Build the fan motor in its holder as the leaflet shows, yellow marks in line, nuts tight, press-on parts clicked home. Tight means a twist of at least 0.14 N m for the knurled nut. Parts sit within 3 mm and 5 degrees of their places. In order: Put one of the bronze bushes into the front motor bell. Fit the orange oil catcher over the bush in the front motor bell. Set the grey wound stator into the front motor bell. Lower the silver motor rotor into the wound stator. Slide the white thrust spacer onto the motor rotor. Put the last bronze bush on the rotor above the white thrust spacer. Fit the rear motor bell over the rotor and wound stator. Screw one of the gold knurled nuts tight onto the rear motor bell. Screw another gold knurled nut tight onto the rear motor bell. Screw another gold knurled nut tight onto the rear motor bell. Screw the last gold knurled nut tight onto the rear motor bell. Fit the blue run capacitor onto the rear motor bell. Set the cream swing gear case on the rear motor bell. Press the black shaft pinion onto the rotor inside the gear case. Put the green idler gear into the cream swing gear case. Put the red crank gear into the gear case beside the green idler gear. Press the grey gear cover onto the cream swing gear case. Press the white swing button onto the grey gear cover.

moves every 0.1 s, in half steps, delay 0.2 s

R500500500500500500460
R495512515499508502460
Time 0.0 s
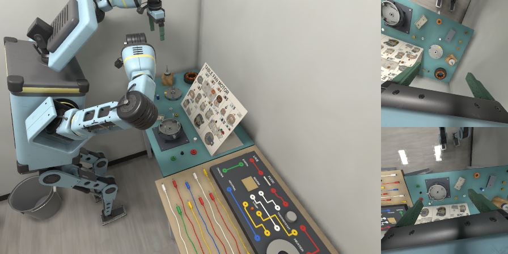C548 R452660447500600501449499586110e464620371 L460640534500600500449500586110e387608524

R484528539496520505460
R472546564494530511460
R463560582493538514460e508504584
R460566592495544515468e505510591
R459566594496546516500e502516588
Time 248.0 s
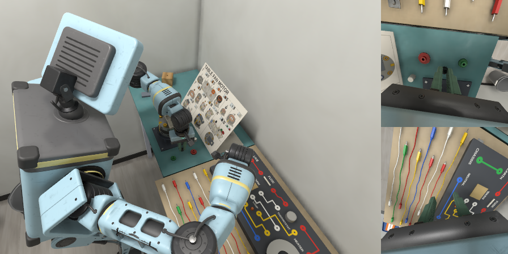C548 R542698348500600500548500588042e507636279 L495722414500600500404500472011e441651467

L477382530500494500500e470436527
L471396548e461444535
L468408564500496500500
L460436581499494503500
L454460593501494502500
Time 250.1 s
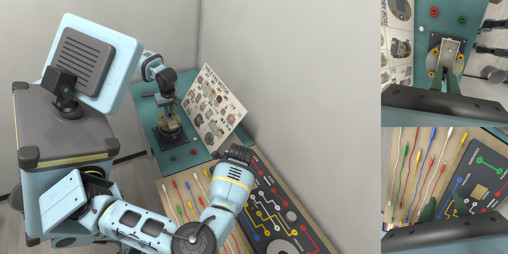C548 R542698348500600500548500588042e507636279 L479698444501600500407500463011e418639490

hold
L500502500
L500506500
L500510500
L500512500
L500514500
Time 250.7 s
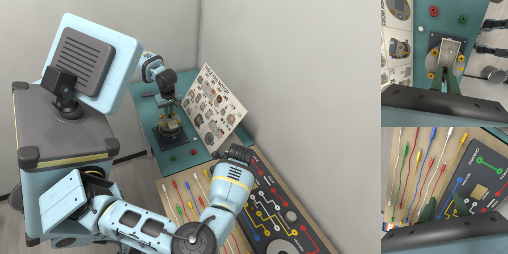C548 R542698348500600500548500588042e507636279 L479699444500600500407500463011e418640490

L500520500
L501526502
L501530502499500503500
L499530503
hold
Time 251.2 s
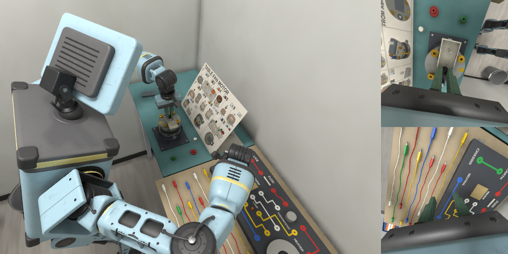C548 R542698348500600500548500588042e507636279 L479700443501600500407501463011e418640490

hold
L498520501
L498512501
L499502503
L499496503
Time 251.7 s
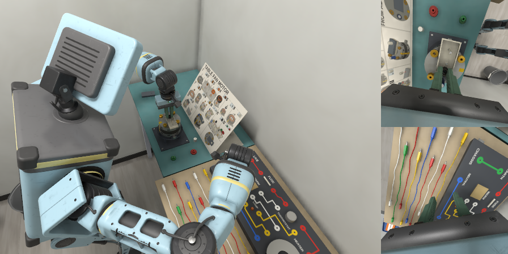C548 R542698348500600500548500588042e507637279 L479700443501600500407500463011e418641490

L500494500
L500494500
hold
hold
L500498500
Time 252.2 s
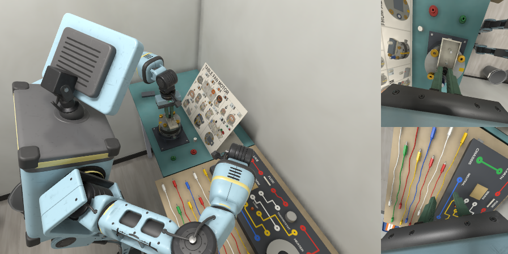C548 R542698348500600500548500588042e507636279 L479700443500600500407500463011e418641490

L501502497500500500510
L501502497500500500507
L500502500
hold
L500496500
L499472498
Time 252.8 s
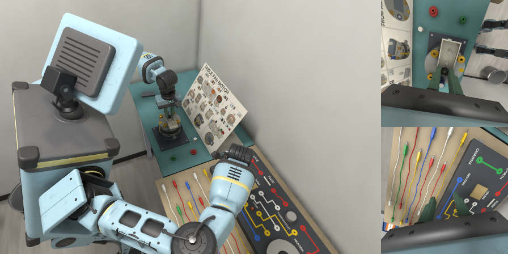C548 R542698348500600500548500588042e507636279 L480700443500600499407500463018e418641490

L499448496
L502446484500506500500e504466488
L503460469501510502510
L509484441501514502500
L514512419500516500500
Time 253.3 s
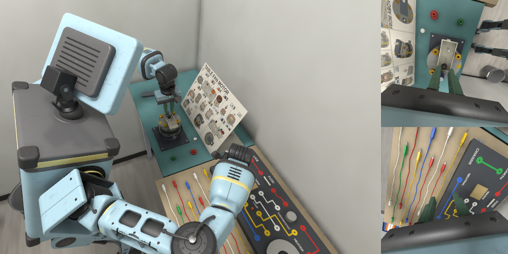C548 R542698348500600500548500588042e507636279 L480690441500600500406500465019e419634487

L517538410500518500500
L517564410500520500500
L513588422499522498500e551540457
L511598440499520498500e541546464
L505606453500520500500e536556467
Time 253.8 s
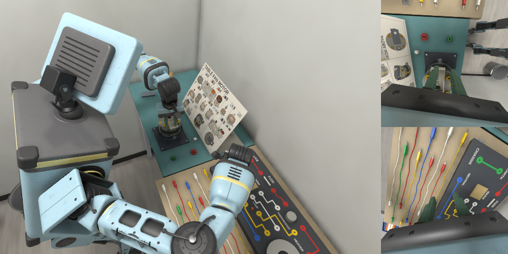C548 R542698348500600500548500588042e507636279 L484699419500600500402500482028e434640475

L504606462500520500500e527558472
L502590467499514498500e521550477
L502562474499506498500e514536481
L501534487e508520490
hold
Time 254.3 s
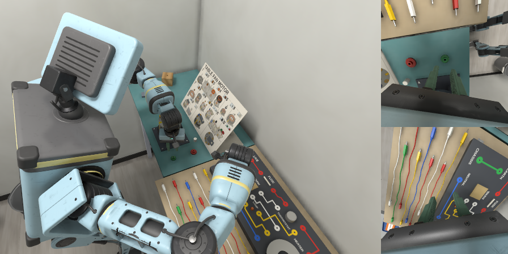C548 R542698348500600500548500588042e507636279 L485726407500600500400500498028e441654467

L500500500
hold
L500502500500502500500
L500518500
L500534500498502501500
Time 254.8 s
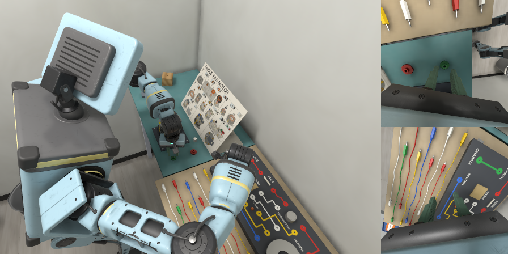C548 R542698348500600500548500588042e507636279 L485728406500600500400500498028e442654467

L502532499
L500520500500500500472
L500510500
hold
L500500500
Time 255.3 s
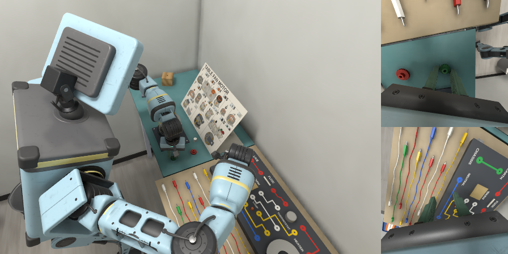C548 R542698348500600500548500588042e507636279 L485735406500600500400500500019e442659466

hold
hold
L500466500
L499428503500498500500e494454509
L501398509500494500500
L503384515500494500500
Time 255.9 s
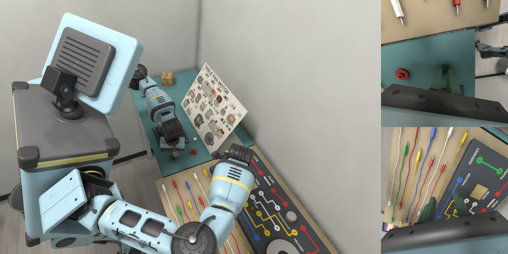C548 R542698348500600500548500588042e507636279 L485730406500600500400500499013e441654467

L505378526500494500500
L504384538500494500500e474434519
L499398553501494502500
L495416568501494502500
L487444585500494500500
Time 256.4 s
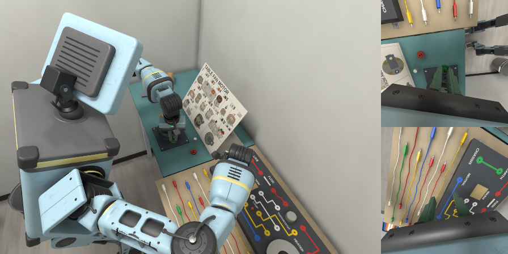C548 R542698348500600500548500588042e507636279 L486698413501600499400501494013e435637473

L481468594500494500500
L480486583500494500500
L485502560
L492526534503498501500
L497542514e496514508
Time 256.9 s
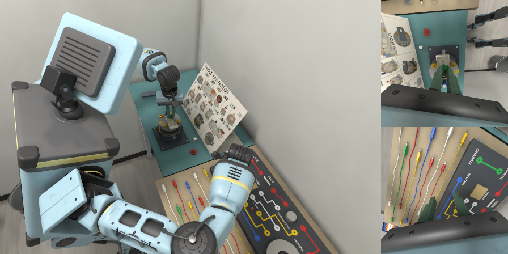C548 R542698348500600500548500588042e507636279 L482687435501600499401500488013e422635486

L499530503500498500500
L500510500
L500502500
hold
hold
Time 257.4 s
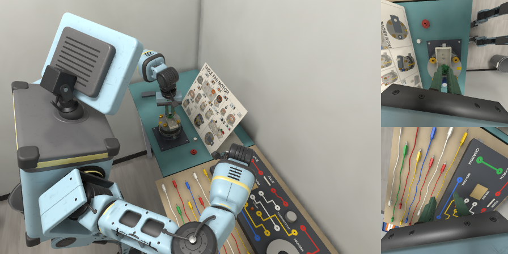C548 R542698348500600500548500588042e507636279 L481693438500600500401500487013e421638487

L503508501
L504514502
L503514501
L500512500
L500512500
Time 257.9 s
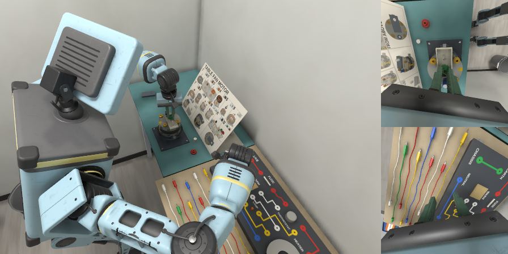C548 R542698348500600500548500588042e507636279 L482696439500600500401500487013e421639487

L500510500
L500506500
hold
hold
hold
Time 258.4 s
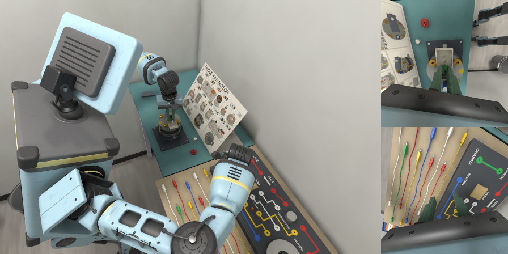C548 R542698348500600500548500588042e507636279 L481698439500600500401500487013e421640487

L500508500
L500514500
L500514500
L501512502
hold
L500506500
hold
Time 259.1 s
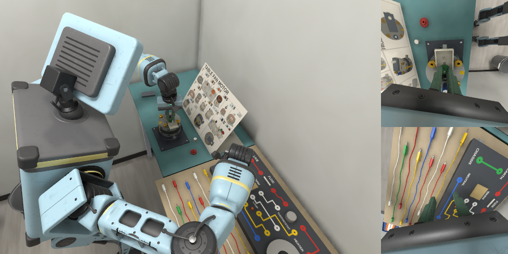C548 R542698348500600500548500588042e507636279 L481700439500600500401500487013e422641487

hold
L500504500
L500502500500500500510
L500502500500500500505
L500500500
hold
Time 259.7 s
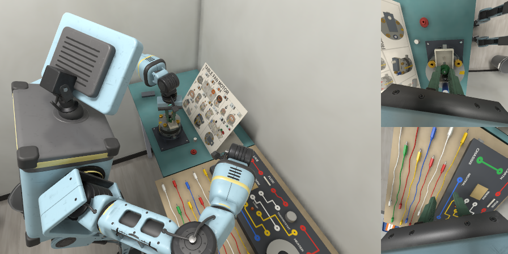C548 R542698348500600500548500588042e507636279 L481700439500600500401500487019e422642487

L500494500
L500470500
L503446498500502500500
L512442490501508502500
L525458476501516502510e525474472
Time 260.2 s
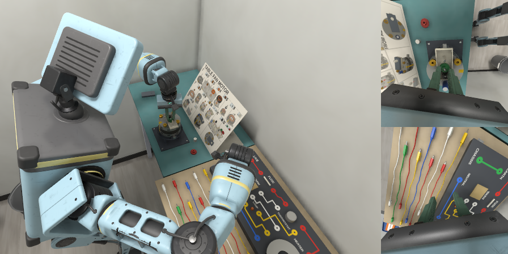C548 R542698348500600500548500588042e507636279 L482694439500600500401500487018e421639487

L547482459500524500500e543488457
L567506446500528500500e560504441
L579536445500532500500
L579564453500536500500
L565590460499538498500
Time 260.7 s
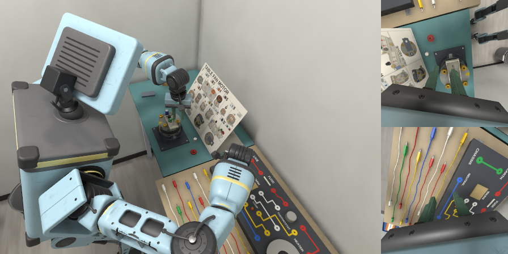C548 R542698348500600500548500588042e507636279 L496691428499600500401499510028e434638473

L547604466501538497500
L533612471501538497500e530560461
L526612473499536498500e521558467
L520592480499524498500e516550470
L514568486500512500500
